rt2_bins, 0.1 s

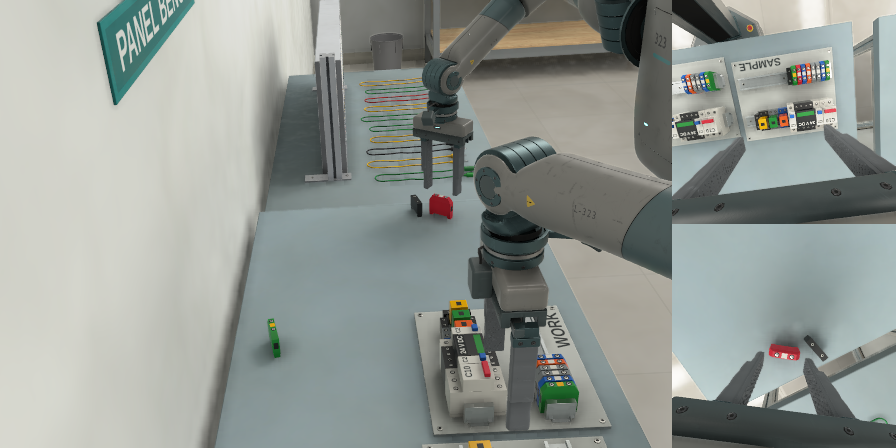R 291 -590 75, 0 0 -100, 68 -73 0, 65. L 483 273 247, 0 0 -100, 17 98 0, 128. Base. Camera 766 928 834, -13 -87 -47, -98 18 -6

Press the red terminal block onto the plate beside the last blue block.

0 128 128 121 128 128 127 126 128 128 128 128 128 128 0 128 128 128
